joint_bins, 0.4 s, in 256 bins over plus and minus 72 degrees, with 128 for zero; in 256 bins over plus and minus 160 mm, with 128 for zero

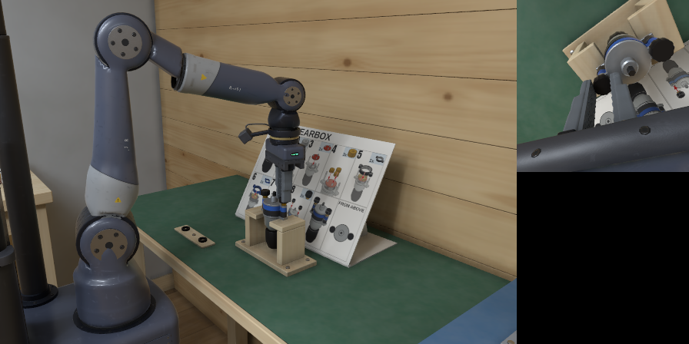R joints 16 14 89 0 77 1, 426 -103 163, 0 0 -100, 30 95 0, 19. Torso joints 378. Base. Camera -193 -830 492, 58 77 -28, 80 -60 -1

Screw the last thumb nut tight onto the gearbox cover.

128 128 128 128 128 213 0 128 128 128 128
